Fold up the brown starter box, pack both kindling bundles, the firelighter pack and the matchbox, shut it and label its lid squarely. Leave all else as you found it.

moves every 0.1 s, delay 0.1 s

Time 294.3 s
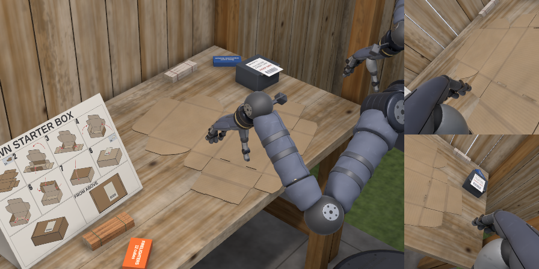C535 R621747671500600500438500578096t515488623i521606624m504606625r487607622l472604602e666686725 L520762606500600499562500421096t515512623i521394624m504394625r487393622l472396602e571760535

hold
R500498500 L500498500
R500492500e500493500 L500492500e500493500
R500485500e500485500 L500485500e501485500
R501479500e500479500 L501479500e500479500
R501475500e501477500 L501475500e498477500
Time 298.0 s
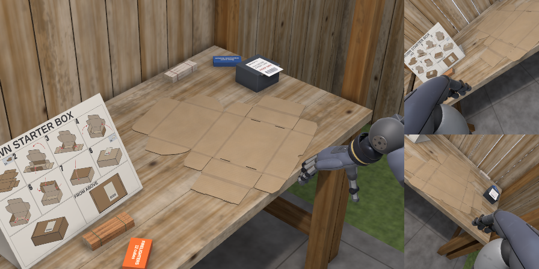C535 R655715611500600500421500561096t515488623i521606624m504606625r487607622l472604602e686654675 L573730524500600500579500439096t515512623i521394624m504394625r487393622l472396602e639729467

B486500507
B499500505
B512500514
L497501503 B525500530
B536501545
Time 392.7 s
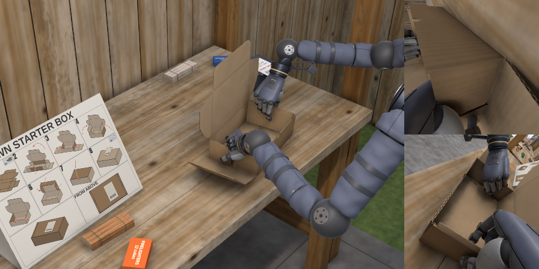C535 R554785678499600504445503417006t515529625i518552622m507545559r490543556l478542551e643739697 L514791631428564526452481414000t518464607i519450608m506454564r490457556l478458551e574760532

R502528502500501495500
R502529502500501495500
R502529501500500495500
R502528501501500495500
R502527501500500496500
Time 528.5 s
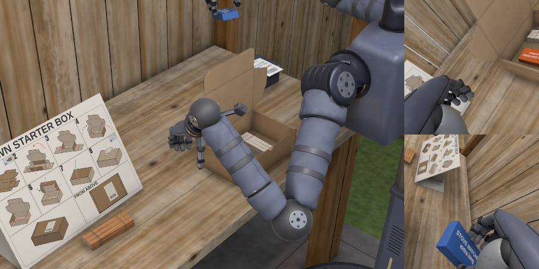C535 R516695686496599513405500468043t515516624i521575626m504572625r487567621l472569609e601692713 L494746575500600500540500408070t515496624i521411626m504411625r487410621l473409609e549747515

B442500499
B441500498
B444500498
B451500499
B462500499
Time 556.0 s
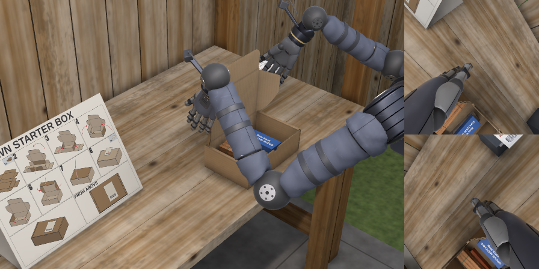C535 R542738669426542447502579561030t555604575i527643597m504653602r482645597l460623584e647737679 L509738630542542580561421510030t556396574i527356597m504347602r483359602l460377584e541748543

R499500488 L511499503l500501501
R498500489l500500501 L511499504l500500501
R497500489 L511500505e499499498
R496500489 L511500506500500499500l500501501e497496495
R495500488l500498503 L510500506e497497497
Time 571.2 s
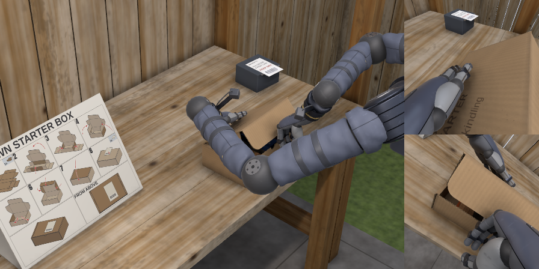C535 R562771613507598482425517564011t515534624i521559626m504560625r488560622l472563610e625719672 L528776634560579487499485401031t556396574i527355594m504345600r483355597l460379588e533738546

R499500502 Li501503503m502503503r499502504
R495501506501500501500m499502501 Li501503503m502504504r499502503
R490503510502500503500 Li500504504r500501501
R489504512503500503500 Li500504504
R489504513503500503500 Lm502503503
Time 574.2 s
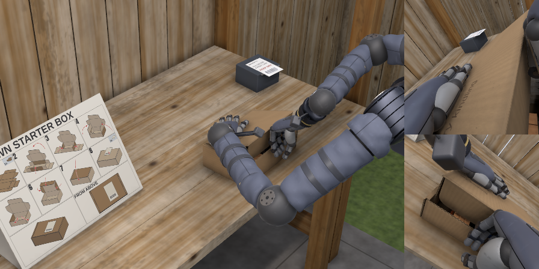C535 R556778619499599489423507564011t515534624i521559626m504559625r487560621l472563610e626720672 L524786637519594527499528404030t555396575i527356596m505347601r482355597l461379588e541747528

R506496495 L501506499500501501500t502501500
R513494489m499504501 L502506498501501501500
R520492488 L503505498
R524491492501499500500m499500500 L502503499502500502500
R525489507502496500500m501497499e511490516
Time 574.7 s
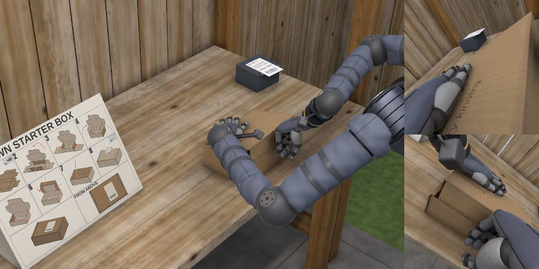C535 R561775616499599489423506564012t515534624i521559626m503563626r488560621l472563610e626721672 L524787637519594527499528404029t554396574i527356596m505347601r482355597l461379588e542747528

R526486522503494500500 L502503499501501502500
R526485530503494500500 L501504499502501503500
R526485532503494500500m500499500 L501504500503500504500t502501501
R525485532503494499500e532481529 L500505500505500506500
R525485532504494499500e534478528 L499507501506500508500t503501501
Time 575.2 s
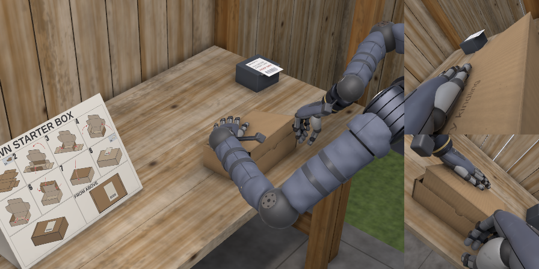C535 R575768627499600494418503557011t515534624i521559626m504560625r488560621l472563610e638714685 L524788637515594531497532405030t555396574i527356596m505347601r482355597l461379588e543748527

R525485532504494500500 L499508501506500508500
R523486530503494500500 L498506501505500507500t504502500
R514491519 L499506501504500506500t501501501
L499505501504501505500t502501501
L499506500504501504500t501501501
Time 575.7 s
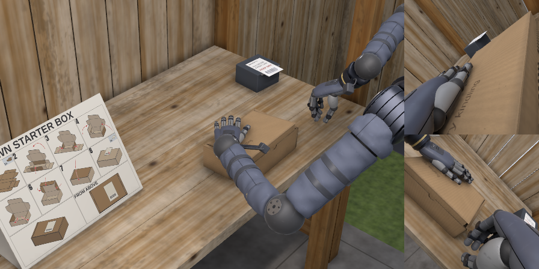C535 R587761642500600500412500548011t515534624i521559626m504559625r488560621l472563610e656706697 L522789639503591540493541409030t557396574i527356596m505347601r482355597l461379587e546750525

L498506500504500505500
L498506501504500506500l500500499
L499505501504500506500t500501501
L499505501
L500503500t500500501l499497496
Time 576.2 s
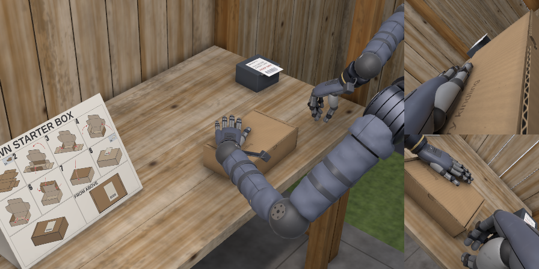C535 R587761642500600500413500548011t515534624i521559626m504559625r488560621l472563610e656706697 L521791639496588548488547412030t557396574i527356596m505347601r482355597l461380589e549753524

L501496498498500498500t500500501
L502489497496500496500
L501486498496500496500
L500488496496500496500t501500499
L496487492497500496500t501500499
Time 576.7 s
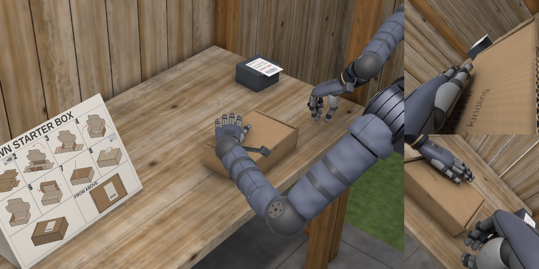C535 R587761642500600500413500548011t515534624i521559626m504559625r488560621l472563610e656706697 L522787639500590544490544411030t556397575i527356596m505347601r482355597l460379588e546751523

L491484489498500497500t499499499
L488482486497500497500
L489482487497500497500
L493488492
Lt501500500
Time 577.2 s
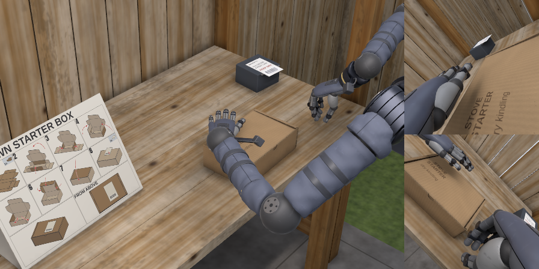C535 R587761642500600500413500548011t515534624i521559626m504559625r488560621l472563610e656706697 L517779632505592539493539408030t556396574i527356596m505347601r482355597l460379588e542745520

L500500500
hold
Lt497499501
hold
R500500510503500503500t500492500i500508500m500508500r500508500l500508500 L498497494497503501500
R500499529506502509500t500491500i500509500m500509500r500509500 L494491483491508502500t500500499
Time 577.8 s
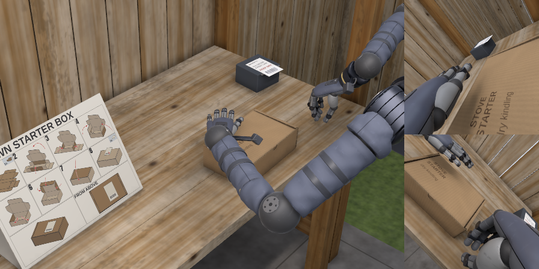C535 R587761643499600500413499548011t515534624i521559626m504560625r488560621l472563610e656706697 L517778631506592538493538408029t554396575i527356596m505347601r482355597l460379588e542744519

R500499541508504513500 L490486476488510504500t502501500
R500499545509504514500e536500509 L490485475487511505500
R499498545510504514500l500501500e534500507 L490486474486512505500t501500500
R499498544510505515500e533504504 L490486473486512504500
R499500543509505514500 L490486474486511504500
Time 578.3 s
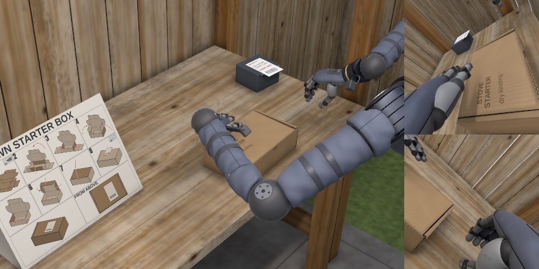C535 R586760666476596517420471552028t515525624i521568626m504568625r488569621l472571610e672706701 L511771617503599515471515405030t556396574i527356596m505347601r482355597l460379588e535734518

R499500544509504514500 L490486475486511504500
R499500545510504514500 L492490480489509503500t501501500
R499500545510504515500e523508498 L496495491
R499500544509504515500e519506498 L500499498t500500501
R498499544509504514500
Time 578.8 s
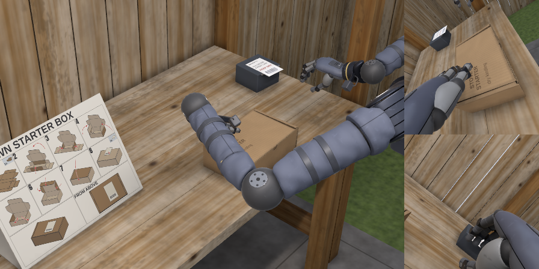C535 R584759691454581536436442550029t515525624i521568626m504568625r488569621l472571610e688710701 L507766607499600497458497409030t556397574i527356596m505347601r482355597l460379588e531727519

R498500544509505514500 L500500500
R498500544510505514500
R497502543509504514500e501511497
R496505542509504513500e494512497
R493511535507503510500e488514497
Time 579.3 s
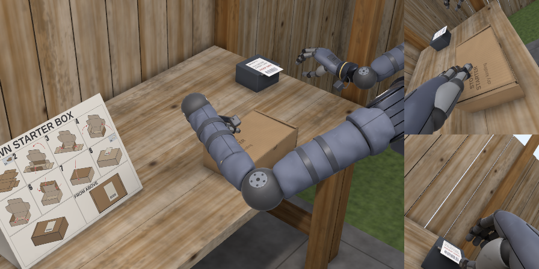C535 R583759714440562551455422543029t515525624i521568626m504568625r488569621l472571610e693716699 L507766607499600497458497409030t556396575i527356596m505347601r482355597l460379588e531727519

R489518524e484514497
R490517513501501502500e486511497
R496509505
hold
hold
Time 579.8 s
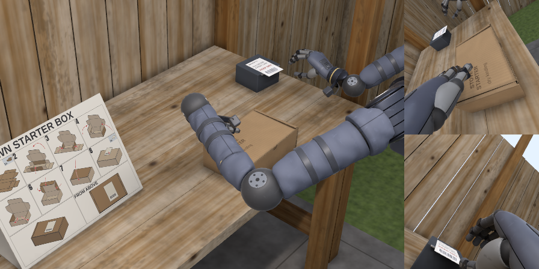C535 R578766725437553557465415539029t515525624i521568626m504568625r488569621l472571610e687722698 L507766607499600497458497409030t556396575i527356596m505347601r482355597l460379588e531727519

hold
R492506507
R485512514
R483515516
R484514515
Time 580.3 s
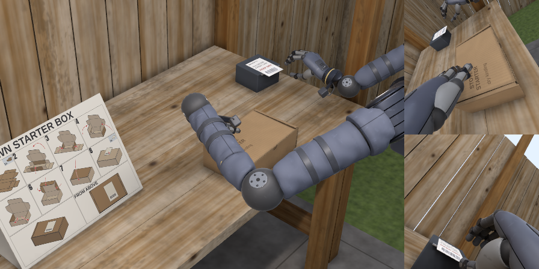C535 R575768728437553557465415539029t515525624i521568626m504568625r488569621l472571610e684723697 L508766607499600497458497409030t556396575i527356596m505347601r482355597l460379588e531727519

R485512514e480505496
R486509514e480503497
R487507512
R489505510
R490504510
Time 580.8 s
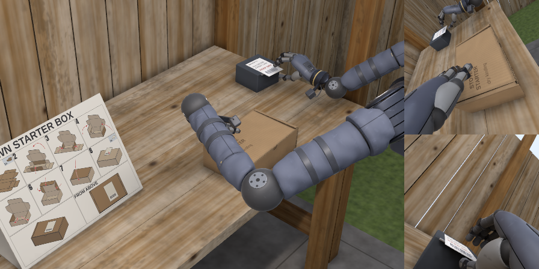C535 R566775737437553557465415539029t515525624i521568626m504568625r488569621l472571610e673727695 L507766607499600497458497409030t556396575i527356596m505347601r482355597l460379588e531727519

R490503509
R494502505
hold
hold
hold
Rt500505500i500493500m500495500r500495500l500495500
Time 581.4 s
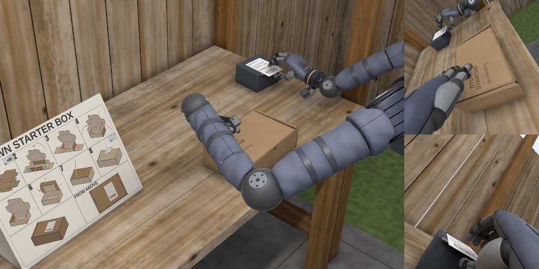C535 R563776740437553557465415539029t515525624i521568626m504568625r488569621l472571610e669728693 L507766607499600497458497409030t556396575i527356596m505347601r482355597l460379588e531727519

hold
Rt500505500i500493499m500495500l500494500
Rt500504500i500493499m500495500r500495500l500494500
Rt500504500i500494500m500495500r500495500l500494500
Rt500504500m500495500l501493500
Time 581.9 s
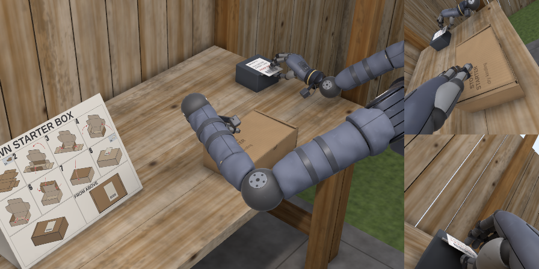C535 R563776740437553557465415539014t515531624i521559625m504562625r488563622l472563610e669728693 L507766607499600497458497409030t556396575i527356596m505347601r482355597l460379588e531727519

Rt500504500i500495500m500495500r500495500l501493500
Rt500504500i500494500m500495500r500495500l500493499
Rt500504500m500495500r500495500
Rt500504500m500495500r500495500
Rm500496500r500495500
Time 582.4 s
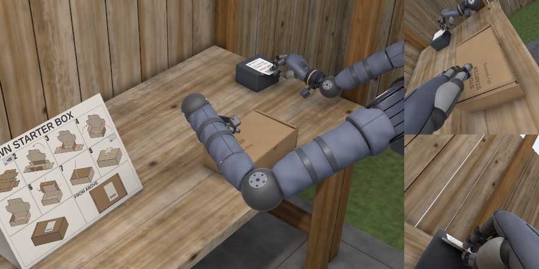C535 R563776740437553557465415539002t515537625i521552626m504554625r488555622l472553609e669728693 L507766607499600497458497409030t556396575i527356596m505347601r482355597l460379588e531727519

Rt501512495i499490496m500498498r500492500l501496500
Rt503524489i498483493m500495496
Rt504534483i498479490m501492495r501495498
Rt504533483r501494497
R500498499t504533483i494480490r501493497
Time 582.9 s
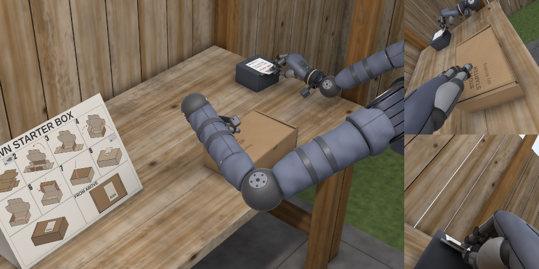C535 R563775740437552557465415539000t515539624i523550626m504551624r488550622l473549609e669728693 L507766607499600497458497409030t556396575i527356596m505347601r482355597l460379588e531727519

R500492500i497479490m500493497r501494497
R502482498r501493497
R505471495t505531484e514481510
R506463491m500491496r500498499
R504461487500499500500
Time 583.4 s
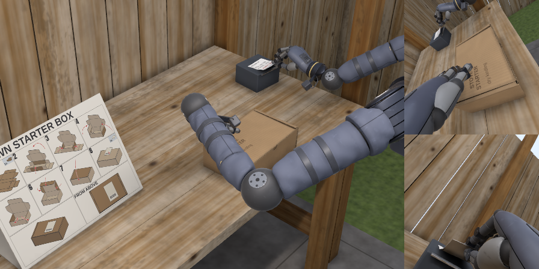C535 R564766739437553557465415539000t514542623i521550626m504552625r488544620l473549609e672724696 L507766607499600497458497409030t556396575i527356596m505347601r482355597l460379588e531727519

R499468477t506529485m501490495r500499500
R491478463500498500500e500493502
R485487453500498500500e490499499
R483490448500498500500e484503497
R483492448500498500500e481504496
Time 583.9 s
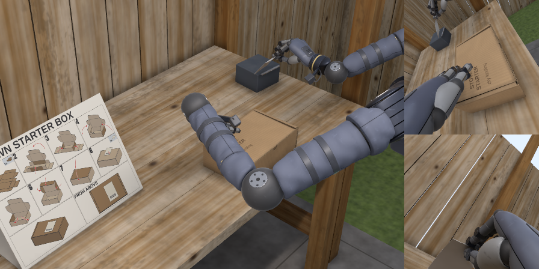C535 R561753720435553555463415538000t514542623i521550625m504552625r488543620l473549609e675718698 L507766607499600497458497409030t556396575i527356596m505347601r482355597l460379588e531727519

R483493448500497500500e478506494
R483492448e477506493
R484492448500498500500e474507491
R483493448500497500500e472507489
R483493448500497500500e471507487
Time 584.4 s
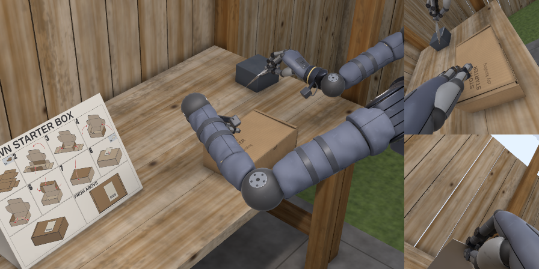C535 R551748691433553552462415537000t514542623i521550625m504552625r488543620l473549609e663721695 L507766607499600497458497409030t556396575i527356596m505347601r482355597l460379588e531727519

R484492448500497501500e469508484
R484492449e468508482
R483492449500498500500e467508479
R483492448500497500500e467507477
R485496451500497500500e470507476
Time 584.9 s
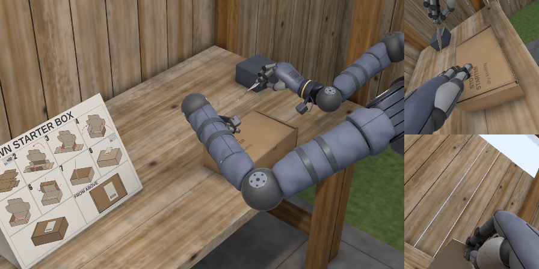C535 R542744663431553549460415535000t514542623i521550625m504552625r488543620l473549609e646725686 L507766607499600497458497409030t556396575i527356596m505347601r482355597l460379588e531727519

R487503457e474509475
R490511470500499500500e482510479
R496519486e493511487
R500518497
R501510501
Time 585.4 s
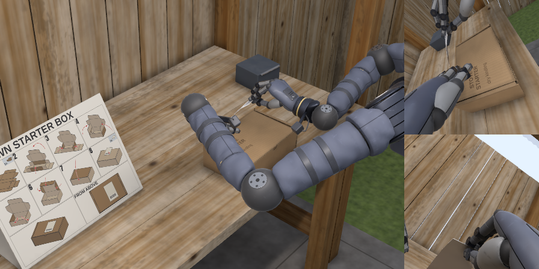C535 R537748646430553548460415534000t514542623i521550625m504552625r488543620l473549609e634730675 L507766607499600497458497409030t556396575i527356596m505347601r482355597l460379588e531727519

hold
R500500500
hold
R501503498
R503510496500499500500t507529486m501489494
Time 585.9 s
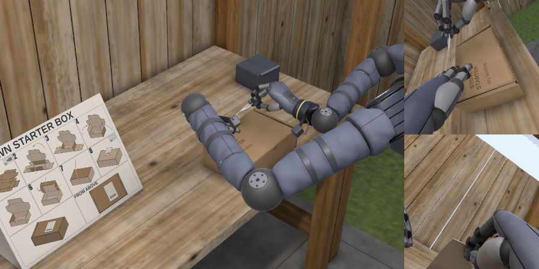C535 R537750646429553547460415534000t514542623i521550625m504552625r488543620l473549609e635731674 L507766607499600497458497409030t556396575i527356596m505347601r482355597l460379588e531727519

R506515494
R508516493
R508515493e502506497
R509514492
R510513492
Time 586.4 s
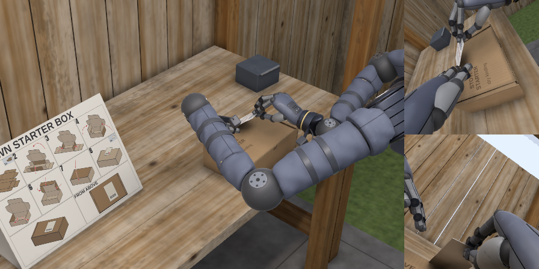C535 R540758643429553547459415534000t516542623i521550626m507552625r488543620l473549609e636735672 L507766607499600497458497409030t556396575i527356596m505347601r482355597l460379588e531727519

R510513492
R511513492
R511512491
R509509493
R504504496
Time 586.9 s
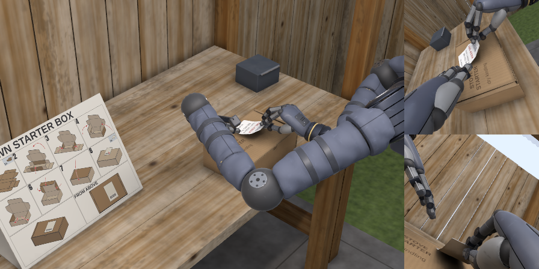C535 R546765638429553547459415534000t516542623i521550626m507552625r488543620l473549609e638740670 L507766607499600497458497409030t556396575i527356596m505347601r482355597l460379588e531727519

Rm498488493
hold
Rm500489494
R497493502500501500500i498478489m503494496
R493481504500505500500e491492499
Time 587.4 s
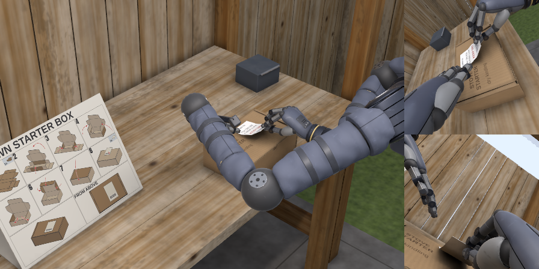C535 R546766638429553547459415534000t516541624i521550626m503551624r488543620l473549609e638741669 L507766607499600497458497409030t556396575i527356596m505347601r482355597l460379588e531727519

R488474507500507500500t504529485m500492495e487488498
R485473510500506500500e488488499
R482477513e491488501
R480480516500501500500e493488503
R485486513e495490503
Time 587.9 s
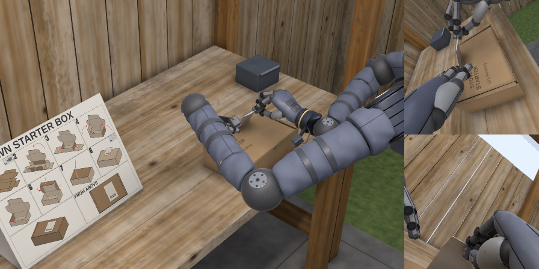C535 R538753643433553553462415537000t516542623i521551626m503552624r488543620l473549609e633736669 L507766607499600497458497409030t556396575i527356596m505347601r482355597l460379588e531727519

R493493506
hold
hold
Rt503528485
R502504499
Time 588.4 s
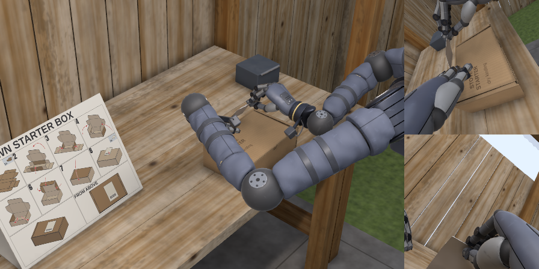C535 R535750646433553553462415537000t516542623i521551626m503552624r488543620l473549609e632733670 L507766607499600497458497409030t556396575i527356596m505347601r482355597l460379588e531727519

R505511496
R508515494
R509515493
R509514493
R510515492
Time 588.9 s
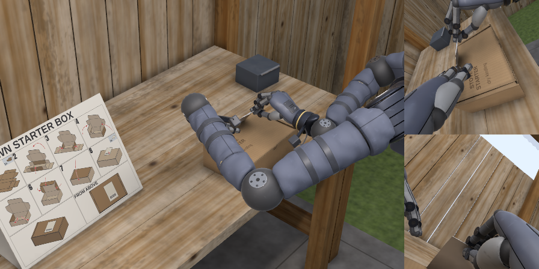C535 R539756643433553553462415537000t516542623i521551626m503552624r488543620l473549609e633736668 L507766607499600497458497409030t556396575i527356596m505347601r482355597l460379588e531727519

R510514492e501506496
R510513492t502528486
R510512491
R511513491e510517492
R509510493e511517493
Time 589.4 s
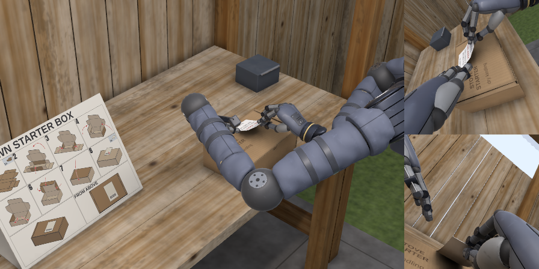C535 R544764639433553553463415537000t516542623i521551626m503552624r488543620l473549609e635741666 L507766607499600497458497409030t556396575i527356596m505347601r482355597l460379588e531727519

R505504497e506509496
hold
hold
hold
hold
